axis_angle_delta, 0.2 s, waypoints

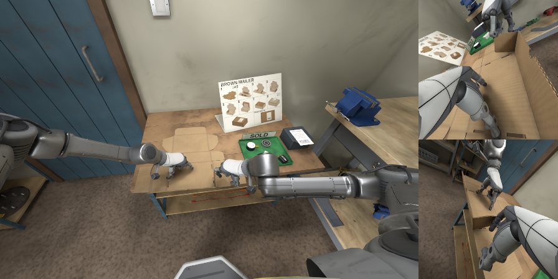R 468 -146 47, 6 7 -100, 67 73 9, 27, tips 15 21 122, 17 81 123, 7 47 80, -11 44 71. L 562 54 13, 2 -3 -100, -34 94 -3, 74, tips 9 12 130, 16 -109 135, 7 -47 80, -11 -44 72. Base. Head -9 46. Camera 131 -15 672, 69 -11 -72, -16 -99 0

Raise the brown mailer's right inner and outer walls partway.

right position: -0.9 -2.0 -0.2; rotation: -0.01 -0.05 -1.00 8.3; gripper: 2.7; thumb: 0.0 0.0 0.0; index: -0.1 0.0 0.0; middle: 0.0 0.0 0.0; ring: 0.0 0.0 0.0
left position: -0.3 0.4 -1.3; rotation: 0.83 0.51 -0.23 1.9; gripper: 5.9; thumb: 0.0 0.0 0.1; index: 0.3 1.4 0.3; middle: 0.0 0.0 0.0; ring: 0.0 0.0 0.0
base: 0.0 0.0 0.0
